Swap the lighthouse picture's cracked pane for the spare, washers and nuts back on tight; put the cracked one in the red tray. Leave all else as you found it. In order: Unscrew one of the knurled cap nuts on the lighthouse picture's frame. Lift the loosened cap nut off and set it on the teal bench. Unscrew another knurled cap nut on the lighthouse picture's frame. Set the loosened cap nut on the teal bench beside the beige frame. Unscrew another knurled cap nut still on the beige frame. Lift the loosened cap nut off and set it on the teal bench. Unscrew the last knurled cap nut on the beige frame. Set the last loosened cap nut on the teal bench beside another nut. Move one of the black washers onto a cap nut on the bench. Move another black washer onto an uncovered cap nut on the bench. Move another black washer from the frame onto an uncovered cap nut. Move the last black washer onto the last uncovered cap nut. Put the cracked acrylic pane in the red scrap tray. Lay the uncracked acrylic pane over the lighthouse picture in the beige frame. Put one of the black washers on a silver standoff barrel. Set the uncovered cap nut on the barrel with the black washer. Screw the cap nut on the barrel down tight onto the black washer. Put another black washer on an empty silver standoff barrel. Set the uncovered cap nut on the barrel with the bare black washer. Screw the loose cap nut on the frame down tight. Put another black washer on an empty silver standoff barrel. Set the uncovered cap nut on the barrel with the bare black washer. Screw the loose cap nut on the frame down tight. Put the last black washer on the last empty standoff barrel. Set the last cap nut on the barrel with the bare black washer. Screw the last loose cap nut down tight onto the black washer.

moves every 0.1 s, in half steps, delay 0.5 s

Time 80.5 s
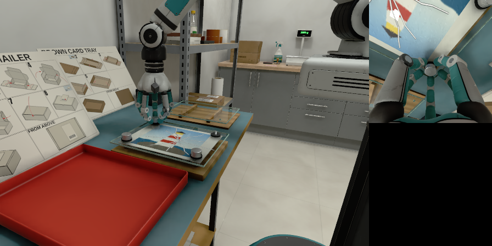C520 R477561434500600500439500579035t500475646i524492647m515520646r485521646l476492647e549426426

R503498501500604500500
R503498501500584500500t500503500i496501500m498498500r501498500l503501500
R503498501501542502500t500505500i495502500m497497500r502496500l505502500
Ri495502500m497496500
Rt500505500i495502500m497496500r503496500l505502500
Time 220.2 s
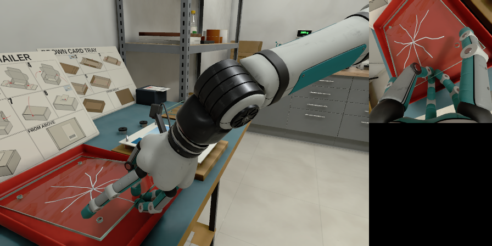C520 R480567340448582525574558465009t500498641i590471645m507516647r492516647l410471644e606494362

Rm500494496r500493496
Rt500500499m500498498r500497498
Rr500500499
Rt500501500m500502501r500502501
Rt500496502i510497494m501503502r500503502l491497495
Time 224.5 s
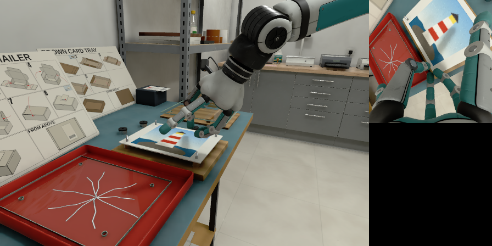C520 R510549382453586521578551463015t500485646i610464632m509512646r491512646l388464630e635470382

hold
hold
Ri504499496 B500497500
B500490500
B500479500
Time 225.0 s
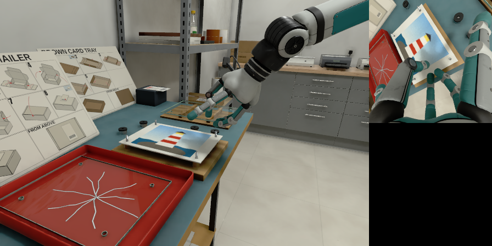C520 R521549399448582524574557465018t500483647i609464633m510514647r490514646l388464629e650465387

Ri502499498 B500467500
B500457500
B499449500
R503498501501500502500i504499496 B499442501
B499438501
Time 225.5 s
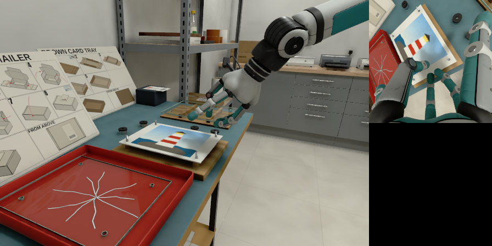C520 R522549401448582524574557465018t500483647i609465632m510514647r490514646l388464629e651465389

B500435500
Ri503499498 B500435500
B500436501
Ri503499497 B499440500
B499445500
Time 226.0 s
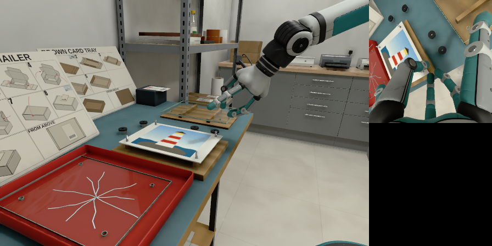C520 R537549424448582525574558465018t500483647i609464632m510514647r490514646l388464629e664465409

B499453500
B500462500
B500472500
B500482500
hold
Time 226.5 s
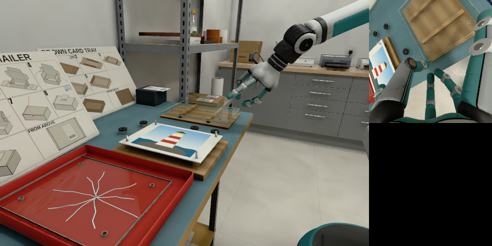C520 R554549454448582525574558465018t500483647i612464630m510514647r490514646l388464629e682465439

hold
hold
hold
hold
R492524511501500506500
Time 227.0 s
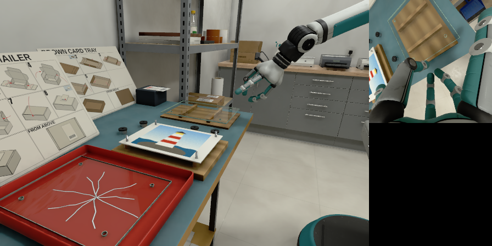C520 R563549468448582524574558465018t500483647i613463629m510514647r490514646l388464629e692465455

R479550517503500510500
R478554515504500509500
R485542510503500507500
R490536507
R492532506502500504500
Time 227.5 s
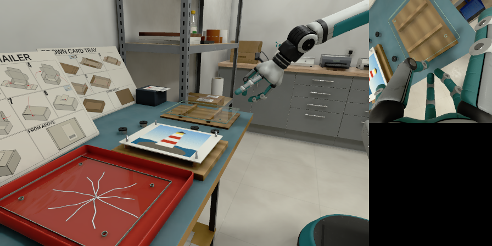C520 R562550468447581525573558465018t500483647i613463629m510514647r490514646l388464629e692465456

R495520504
hold
R503498501
hold
R503498501
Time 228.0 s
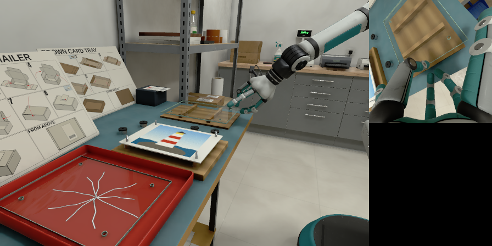C520 R557563471443577527570563467018t500483647i613463629m510514647r490514646l388464629e684467456

hold
R495506504
R484520508
R478526510
R482520509
R488510508
R495508504
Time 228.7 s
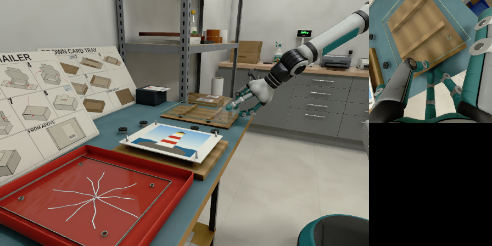C520 R556565471442577527569564467018t500483647i613463629m510514647r490514646l388464629e682468456

R497504504
R497502504
R495500504
R493500503r499501501
R495496503m501502501
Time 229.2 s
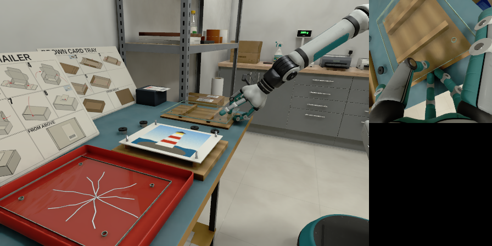C520 R551570473442577527569564467018t500483647i613463629m510513647r490514646l388464629e676470456

R499490503
R501488502501500502500r499501501
R501490502502500504500m501501500
R498494501502500504500r499500500
R496496502502500504500
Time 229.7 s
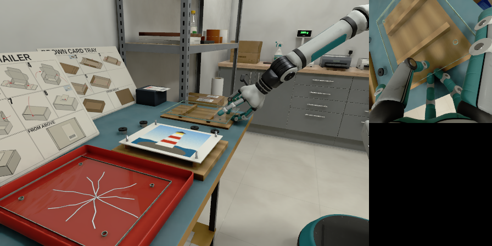C520 R550571474442577527569564467017t500483646i613463629m509513646r491513646l388464629e674471456

R499496503504502509500m500499499
R504492503508500516500r500499499
R507488501510500520500m499498499r500498499
R506488499510500520500r501498499
R505490497508500521500
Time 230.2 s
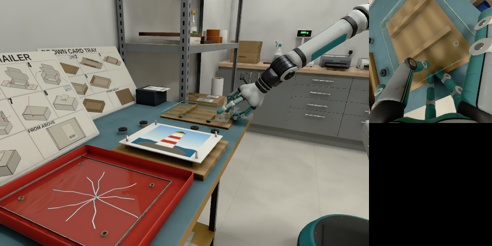C520 R549569474441575528568566468020t500483647i613463629m511516647r489515647l388464629e674471456

R506490499508500521500m500498500
R506490499510500522500
R504490498510500520500
hold
R503496501502500504500m499498499
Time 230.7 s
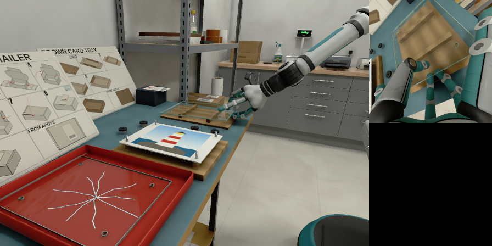C520 R549567475430563533557577473019t500483647i613463629m510515646r489514647l388464629e676470456

Rr501499499
hold
Rt500502500m499500500r502498500
Rt500505500r503496500
Rr500500501
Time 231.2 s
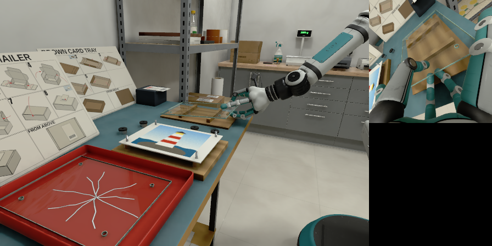C520 R549565474422550537546586478019t500483647i613463629m511514647r490514647l388464629e677469455

Rt500505500r499501500
Rt500505500
Rt500505500
Rt500505500
Rt500503499m499498499r501498499
Rt500509493i497501502m494491494r506491494l502501502
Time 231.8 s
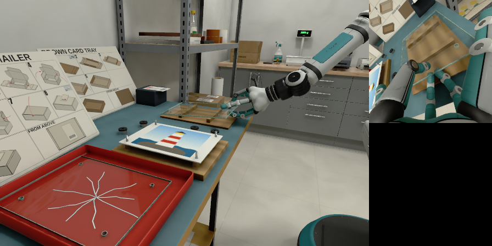C520 R549565474422550537545587479015t500487647i613463629m510514647r491513647l388464629e677469455

Rt500520484i494502505m488482487r513482487l505501504
Rt500529473i494502505m483475478r518475478l506502505
Rt500527475i494502505l506502505
Rt500526477i494502505r515477480l506502505
Ri494502504l506502505
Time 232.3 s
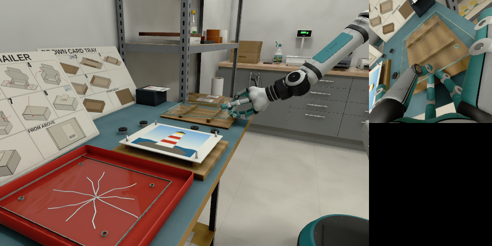C520 R549565474422550537545587479011t500494646i613463629m509514647r490514647l388464629e677469455

Rt500525478i494502504m485476480r514476480l506502504
Ri494502504l506502504
Ri493502504l507502504
Ri493502504l507502504
Ri493502504l507502504
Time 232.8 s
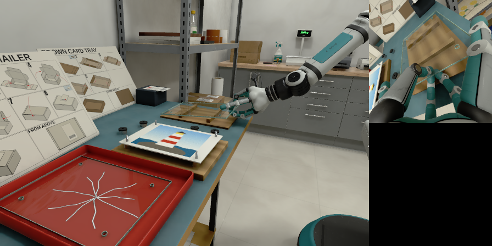C520 R549565474422550537545587479003t500498643i604466637m507511645r493511645l396466636e677469455

R504498498i494502503l507502503
hold
hold
R504490503506500513500
R504482503512500525500
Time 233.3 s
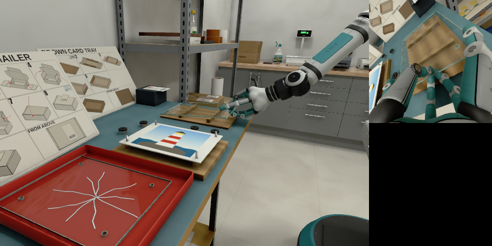C520 R549565474422550537545587479003t500497643i594469642m506511645r493511645l405469642e677469455

R502480499513500531500t500524479m486476480
R500478500513500531500
R498478501515500531500
R499478503515500531500t500526477m487478481r513478481
R499480503515500531500
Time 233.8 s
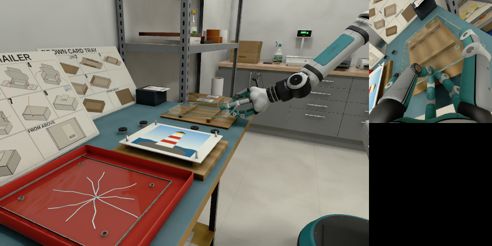C520 R549564475419544539540590482003t500497643i589471645m506511645r493511645l411471645e677469455

R499476503515500531500
R498470501514500529500t500529475r512479482
R499464503511500523500
R501456502507500514500t500531473m489479483r512479483
R501448502
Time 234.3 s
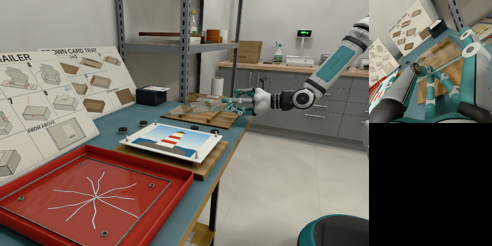C520 R548558475411514543513599494002t500495644i589471645m506509644r494509644l411471645e672472453

R503446501500500504500
R503446501t500532471r511479483
R503446501502500504500
R503450501m490478483r510479483
R503468501
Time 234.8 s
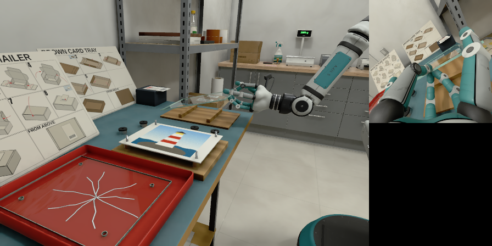C520 R547549475410494543495600503003t500493646i589471645m506509644r494509644l411471645e668474453

hold
hold
Rm491478483r509478484
R502496495
R492496466
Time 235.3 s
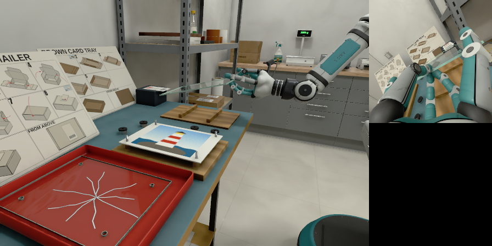C520 R547536475410493543494600503003t500493646i589471645m506509644r494509644l411471645e677470454

R483496433
R477496416t500533470m492478484r508478484
R477496416
R478498417
R480496417
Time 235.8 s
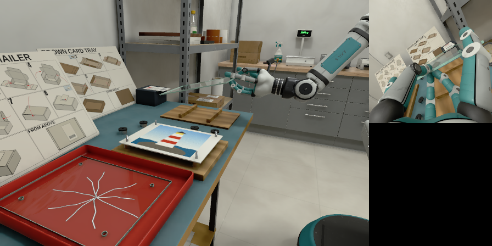C520 R547535474410493543494600503003t500493646i589471645m506509644r494509644l411471645e678469454

R480496417t500533469m493477484r507478484
R480496417
R478496417
R477496416m494477484r506477485
R477496416
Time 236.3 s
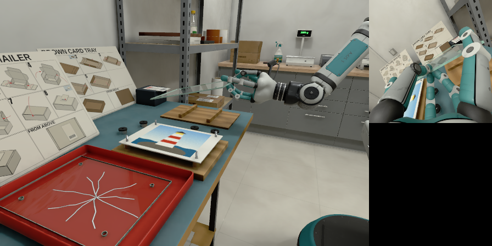C520 R540535451410493543494600503003t500493646i589471645m506509644r494509644l411471645e672472446

R480496417502498504500
R480496417
R478496417t500534468m495477485r505478485
R478496417
R478496417
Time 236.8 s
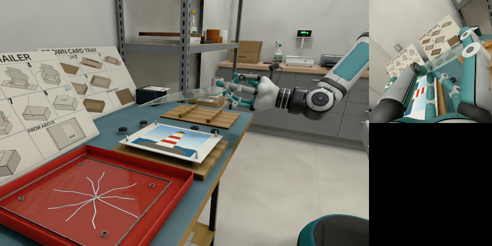C520 R533535428410493543494600503003t500493646i589471645m506509644r494509644l411471645e665478436

R480496417m496477485r504477485
R480496423
R490496452
Rr503478486
hold
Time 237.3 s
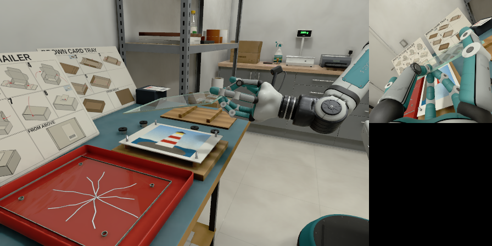C520 R526535405410493543494600503003t500493646i589471645m506509644r494509644l411471645e659486425

Rm497477486
hold
Rt500534467m498477486r502478487
R503504501
R501522502
